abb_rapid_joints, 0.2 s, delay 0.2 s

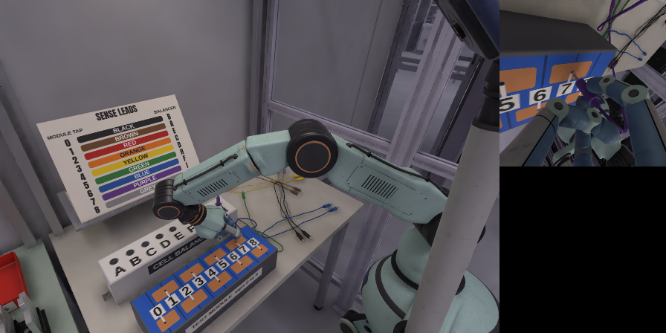R joints -45 52 64 -22 96 155, 391 299 130, -20 -62 -76, -17 -74 65, 22, tips 0 28 100, 14 6 146, -11 7 143. Torso joints 279. Base. Camera -48 664 742, 60 -59 -54, -68 -73 3
MoveAbsJ [-44.7,52.3,64.2,-22.1,95.9,155.5], vmax, fine, tool0;
g_MoveTo 21.6;
Set_thumb [0.0,28.1,100.2];
Set_index [14.1,5.9,146.2];
Set_middle [-10.9,6.9,143.3];
Set_torso [278.9];
Set_base [0.0,0.0,0.0];

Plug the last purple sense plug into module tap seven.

MoveAbsJ [-44.8,52.6,64.1,-22.4,96.0,155.7], vmax, fine, tool0;
g_MoveTo 6.5;
Set_thumb [0.0,28.0,100.2];
Set_index [8.7,5.7,144.0];
Set_middle [-6.8,6.8,141.8];
Set_base [0.0,-0.1,0.0];
